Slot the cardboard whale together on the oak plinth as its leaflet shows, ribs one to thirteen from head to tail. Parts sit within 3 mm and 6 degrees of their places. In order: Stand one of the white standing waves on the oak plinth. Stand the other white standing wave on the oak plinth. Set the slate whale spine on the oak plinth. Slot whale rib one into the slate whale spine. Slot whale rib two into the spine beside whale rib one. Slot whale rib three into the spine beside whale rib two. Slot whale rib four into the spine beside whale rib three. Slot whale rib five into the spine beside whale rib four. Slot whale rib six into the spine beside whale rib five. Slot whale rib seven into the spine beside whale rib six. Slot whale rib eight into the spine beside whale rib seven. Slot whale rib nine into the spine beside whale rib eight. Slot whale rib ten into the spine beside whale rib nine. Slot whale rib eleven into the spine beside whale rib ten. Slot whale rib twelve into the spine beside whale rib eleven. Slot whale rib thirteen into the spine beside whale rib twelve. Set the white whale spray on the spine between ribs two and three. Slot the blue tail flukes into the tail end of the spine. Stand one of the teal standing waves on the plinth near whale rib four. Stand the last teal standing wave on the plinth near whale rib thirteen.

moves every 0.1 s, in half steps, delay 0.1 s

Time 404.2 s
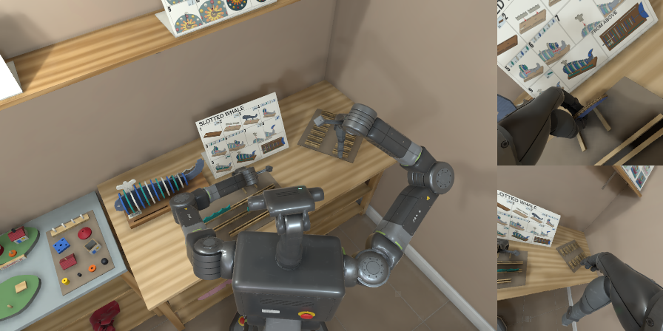C552 R564712434500600500509500600096t515488623i521606624m504606625r487607622l472604602e623710393 L480836480502600502540501408000t515458623i523448625m507451625r490457556l478458551e427773409

L499500498t498495498i500501499m499503498
Lt499499500i500501500m500501500
L499500498t500501500i500499500m500499500
Lt500502500i500498500m500498500
L501498497t499502500i500497500m500497500
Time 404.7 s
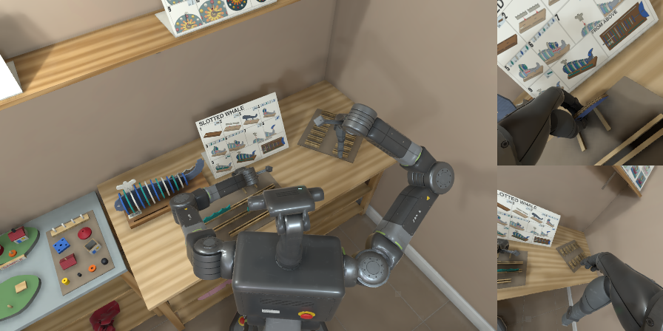C552 R564712434500600500509500600096t515488623i521606624m504606625r487607622l472604602e623710393 L480836480502600502540501408000t515460624i523447624m507450625r490457556l478458551e427774409

L500498496t499503500i500496500m500496500r500500501
L502498495t499509500i500492500m500488500r500502504l500502504
L502498495t500517501i500487501m500483501r500501504l500501503
L502496495t501525500i500483501m500481501r500502507l501502506
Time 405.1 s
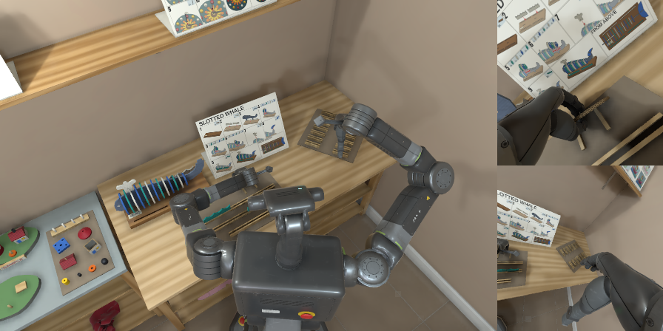C552 R564712434500600500509500600096t515488623i521606624m504606625r487607622l472604602e623710393 L481836480502600502540501408014t514468624i523438625m507439625r490459559l478460554e427774409

L502496493t501529499i500481501m500481501
L502498493t501526498i500481500m500481500r500501505l500500503
L502498493t500516500i500482500m500482500l500500502
L502496495t499505501l500500502
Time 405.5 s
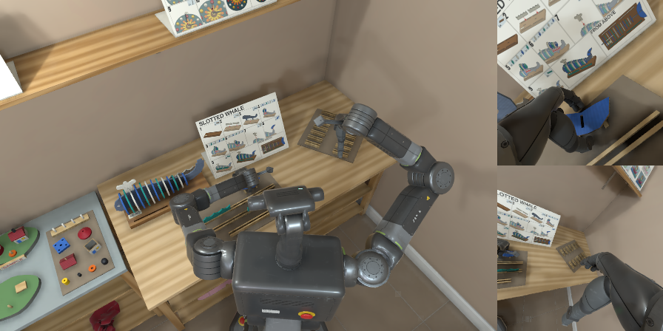C552 R564712434500600500509500600096t515488623i521606624m504606625r487607622l472604602e623710393 L481836479502600502540501408064t516497623i523417626m507418626r490460565l478460558e427774409

L504496494t499499502r500500501
L504496494t500497501
L503498492t500498500m500499500
L502498493500498500500
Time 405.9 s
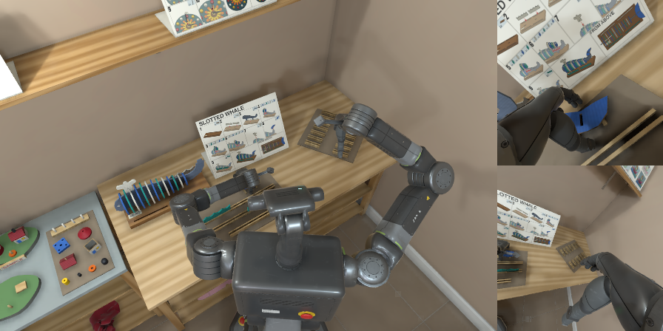C552 R564712434500600500509500600096t515488623i521606624m504606625r487607622l472604602e623710393 L482836478502600502540501408074t515498625i523409626m507409626r490460566l478461559e427774408

L502498495500496500500
L505496496500494500500
L505496496498492501500
L503496497498490501500
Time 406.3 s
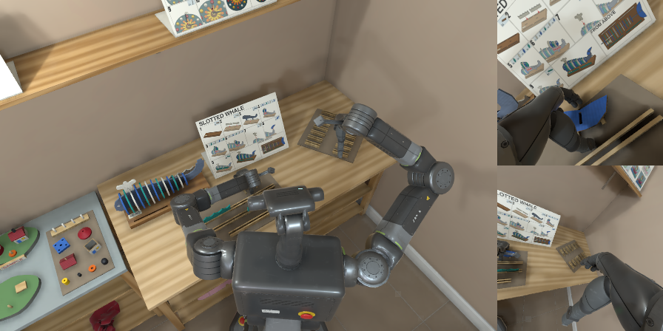C552 R564712434500600500509500600096t515488623i521606624m504606625r487607622l472604602e623710393 L482836477501600501543500410074t515498624i523409626m507409626r490460566l478461559e428775409

L504496499498488501500
L502498499499488503500
L503498501499490503500
L503498501500492500500
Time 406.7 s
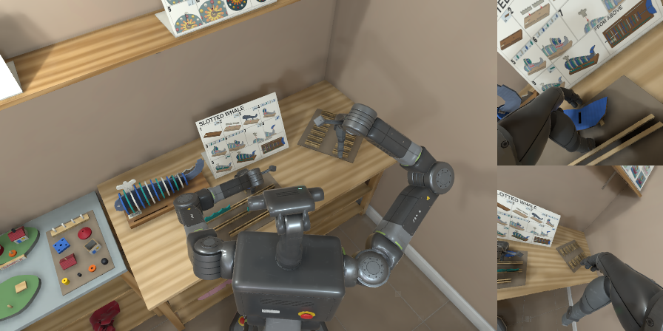C552 R564712434500600500509500600096t515488623i521606624m504606625r487607622l472604602e623710393 L483836477500600500550500413074t515498624i523409626m507409626r490460566l478461559e430775410

L502496499500494500500
L501498497500496500500
hold
hold
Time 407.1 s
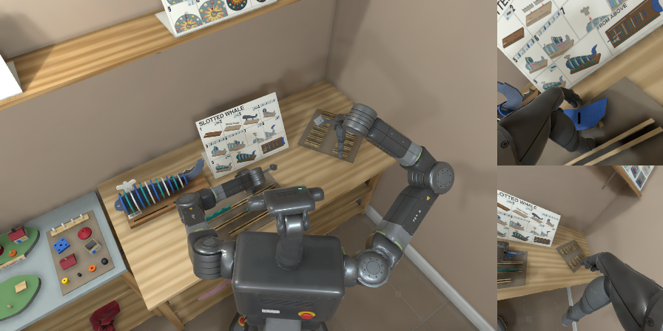C552 R564712434500600500509500600096t515488623i521606624m504606625r487607622l472604602e623710393 L483836477500600500553500415074t515498624i523409626m507409626r490460566l478461559e432775410

hold
L497498499500508500500t500495500i500504500m500505500
L497496499500516500500
L493496498501524502500t500495500i500504500m500505500e475486497
L493496498500530500500t500496500i500504500m500505500
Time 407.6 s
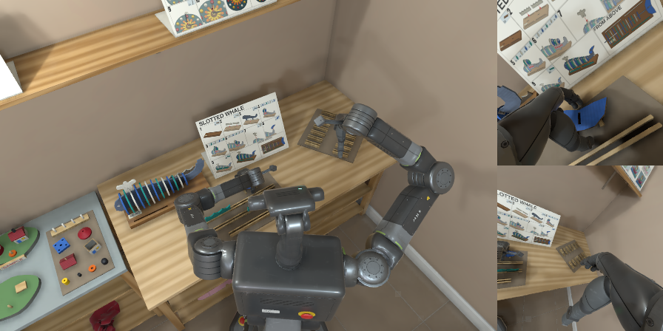C552 R564712434500600500509500600096t515488623i521606624m504606625r487607622l472604602e623710393 L483835477500600500545500411065t515493624i523413626m507414626r490460566l478461559e430774410

L493498498500532500500t500496500i500504500m500505500
L495498498500532500500t500496500i500504500m500505500
L495498498500530500500t500496500i501504500m500505500
L496498500500524500500t500496500i501505500m500506500
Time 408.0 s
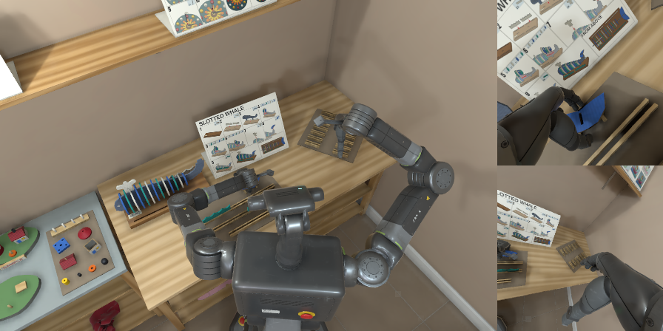C552 R564712434500600500509500600096t515488623i521606624m504606625r487607622l472604602e623710393 L482835477500600500527500404056t515489624i523417626m507419626r490460566l478461559e425773408

L496498500500514500500t500496500i500505500m500506500
Lt500496500i500505500m500506500
Lt500496500i500505500m500506500
Lt500496500i500505500m500506500
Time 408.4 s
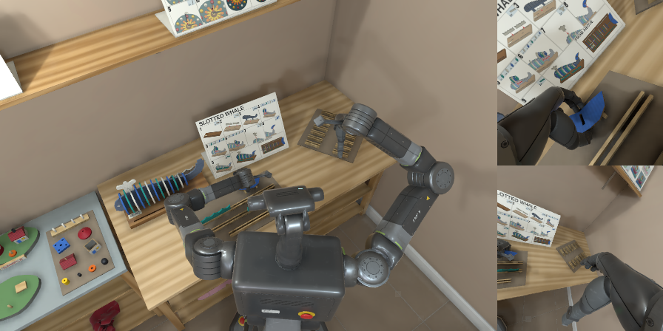C552 R564712434500600500509500600096t515488623i521606624m504606625r487607622l472604602e623710393 L482835477500600500518500402044t515484624i524424626m507427626r490460566l478461559e423772407

Lt500501500i500506500m500501500
Li500506500
Lt500498500i500501500m500502499
Lt500492499i500501499m500505498r500500499
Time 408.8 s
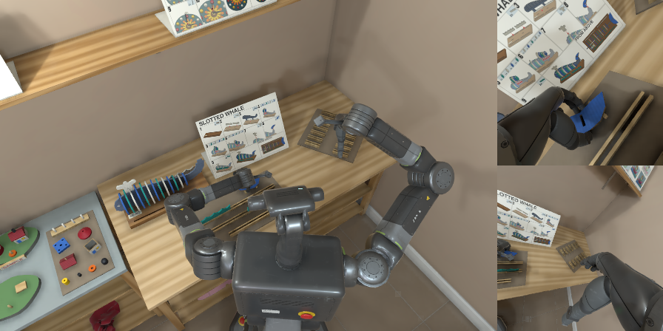C552 R564712434500600500509500600096t515488623i521606624m504606625r487607622l472604602e623710393 L481835478500600500519500402042t515486625i524429626m507428626r490460566l478461559e423772407

Lt501487498i499502499m500507498r500500497l501500497
Lt501486498i499505499
Lm499507498r500500497
L499496498i500506499r500500497l501500498
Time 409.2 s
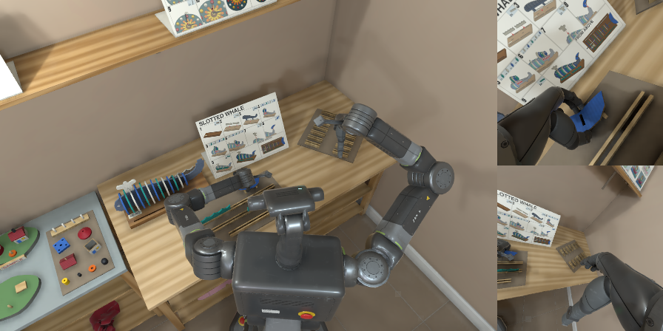C552 R564712434500600500509500600096t515488623i521606624m504606625r487607622l472604602e623710393 L481835477500600500519500402040t515483624i524428625m507429625r490460563l479461557e423772407

L499488498l500500498
L497474499500502500500r500500497l500500498
L482446503500514506500r500500497l500500498
L460422507499530513500e457446499
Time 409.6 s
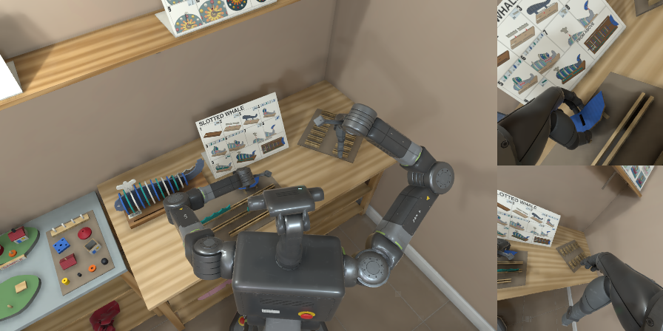C552 R564712434500600500509500600096t515488623i521606624m504606625r487607622l472604602e623710393 L481833477499600500517500402040t515483624i524428625m506429625r491460560l479461554e422771407

L438408511499544520500r500499498l500499498e441430491
L423410512500554523500e435428480
L417414513503560525500
L417418513506560526500t500488498r499499499l500499499
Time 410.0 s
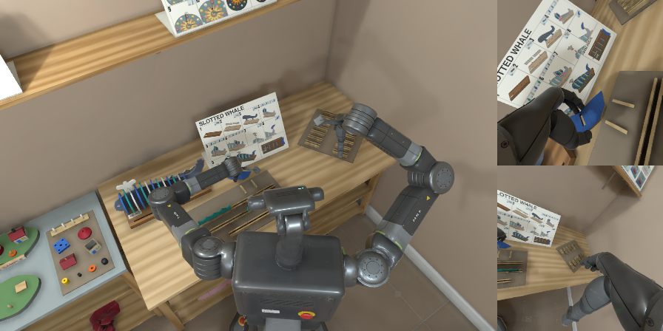C552 R564712434500600500509500600096t515488623i521606624m504606625r487607622l472604602e623710393 L466814480484599504481500402040t515483624i524428625m506429625r491459558l479460552e409756404

L415418513507560525500
L417422513509560524500
L414426511513562523500m500507498r500499499l500499499
L414432511517562521500
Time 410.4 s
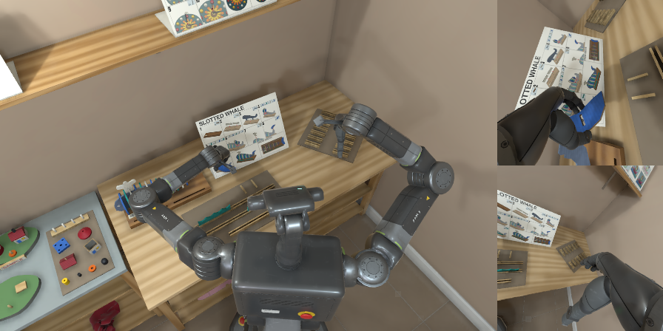C552 R563712434500600500509500600096t515488623i521606624m504606625r487607622l472604602e623710393 L449799484472594519443500418040t515483624i524428625m506429625r490458557l478459551e398746396

L412440510518562519500
L416454509520558518500
L432490507516546513500
L455528505512532508500
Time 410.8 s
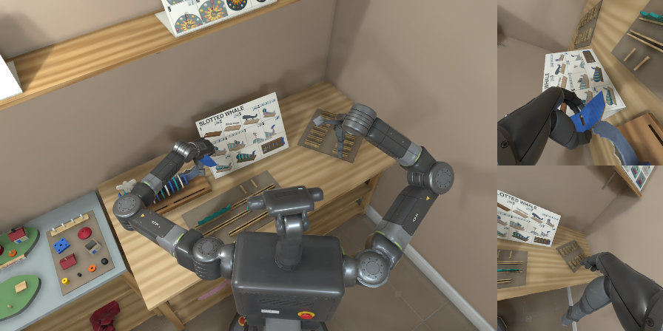C552 R563712434500600500509500600096t515488623i521606624m504606625r487607622l472604602e623710393 L433790487473587541417501444040t515483624i524428625m506429625r490458556l478458551e391743386

L477540502506518504500
L492530501
L502514499501502502500
L503504497
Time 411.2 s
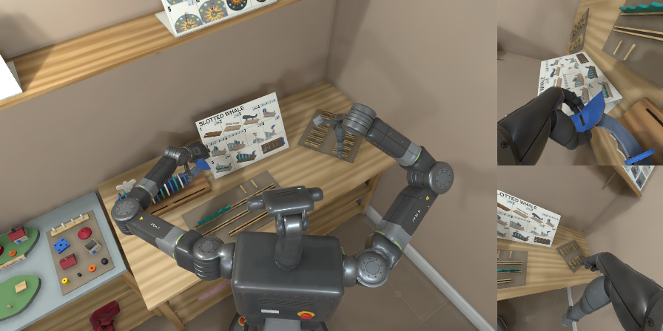C552 R563712434500600500509500600096t515488623i521606624m504606625r487607622l472604602e623710393 L429797488475586545413500451040t515483624i524428625m506429625r490458556l478458551e390745385

hold
hold
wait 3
L504496499
hold
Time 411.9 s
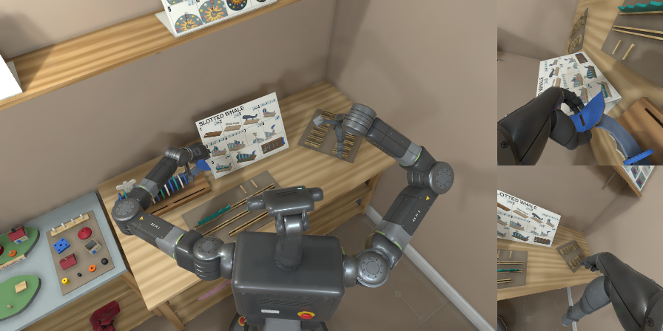C552 R563712434500600500509500600096t515488623i521606624m504606625r487607622l472604602e623710393 L430797488475585545413500451040t515483624i524428625m506429625r490458556l478458551e390745385

hold
hold
L502498499500502500500
L503500503498504501500
L504504505497506499500
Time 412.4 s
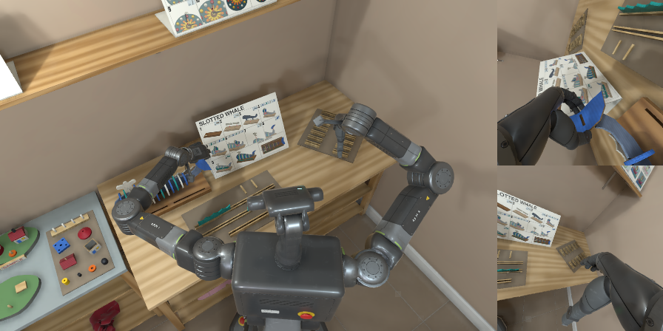C552 R563712434500600500509500600096t515488623i521606624m504606625r487607622l472604602e623710393 L430797488475586545412500452040t515483624i524428625m506429625r490458556l478458551e391745386

L504506505
L503506501
L501504497
L500504496
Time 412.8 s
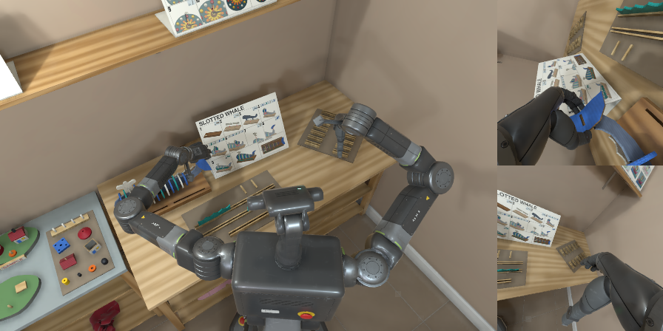C552 R563712434500600500509500600096t515488623i521606624m504606625r487607622l472604602e623710393 L430799489477586545411500454040t515483624i524428625m506429625r490458556l478458551e391746387

hold
L501500497
L502500499
hold
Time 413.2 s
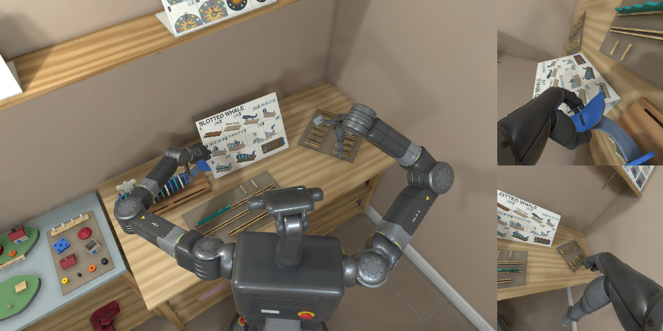C552 R563712434500600500509500600096t515488623i521606624m504606625r487607622l472604602e623710393 L430799489477586545411500454040t515483624i524428625m506429625r490458556l478458551e391746387

hold
L503498497
hold
L501500497
hold
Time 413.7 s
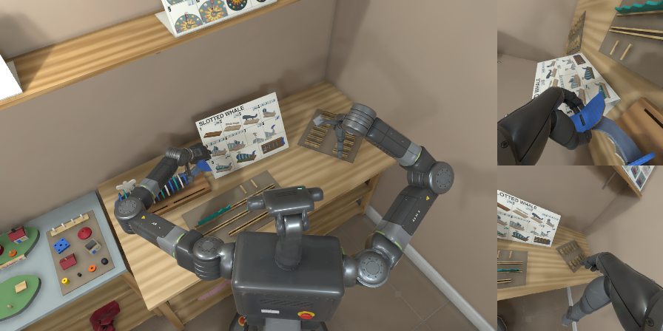C552 R563712434500600500509500600096t515488623i521606624m504606625r487607622l472604602e623710393 L430800489477586545411500454040t515483624i524428625m506429625r490458556l478458551e391747387

L501496497
hold
Lt502488498i499506499r500499499
hold
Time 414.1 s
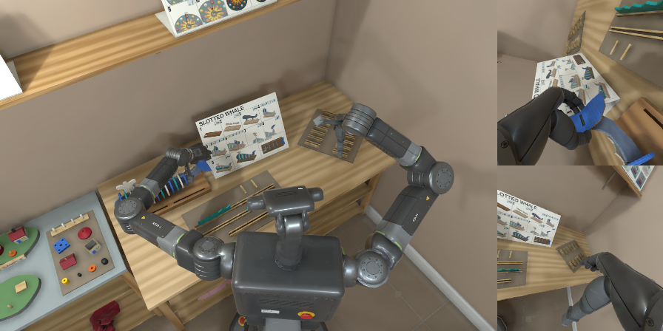C552 R563712434500600500509500600096t515488623i521606624m504606625r487607622l472604602e623710393 L430800489477586545411500454040t515483624i524428625m506429625r490458556l478458551e391746387

hold
hold
hold
L501498497499502503500
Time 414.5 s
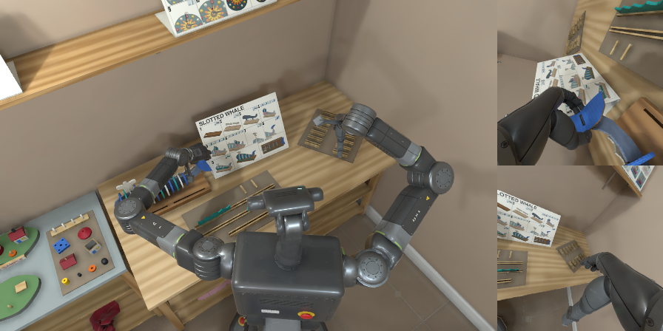C552 R563712434500600500509500600096t515488623i521606624m504606625r487607622l472604602e623710393 L430800489477586545411500454040t516483624i524428625m506429625r490457555l478458551e391746387

L501496497499504503500
L500496500
hold
L499498503
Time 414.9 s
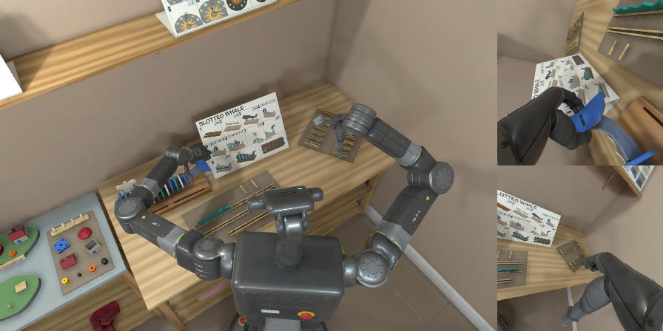C552 R563712434500600500509500600096t515488623i521606624m504606625r487607622l472604602e623710393 L430800489477586545410499456040t516483624i524428625m506430625r490457555l478458551e392746387

hold
L499496503498500501500
L501496502496500500500
L501496502t500488498
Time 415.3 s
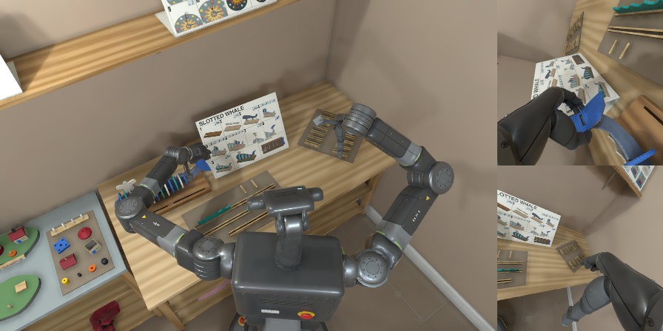C552 R563712434500600500509500600096t515488623i521606624m504606625r487607622l472604602e623710393 L429800490477587544410498456040t516483624i524428625m506430625r490457555l478458551e392747388

L500496500497500497500
hold
hold
hold
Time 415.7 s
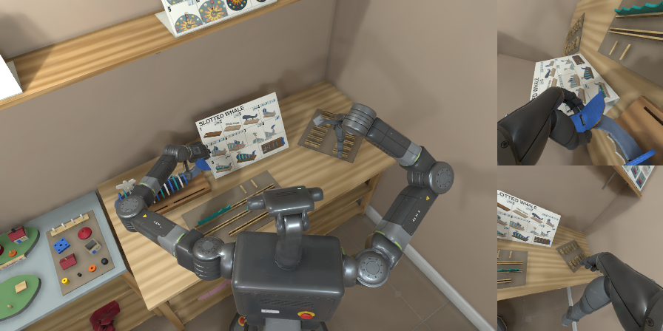C552 R563712434500600500509500600096t515488623i521606624m504606625r487607622l472604602e623710393 L429800490478588542410499456040t516483624i524428625m506430625r490457555l478458551e393747389

hold
L502498499497500499500
L500496500492500497500
L499496503489500494500
L499496503486498492500
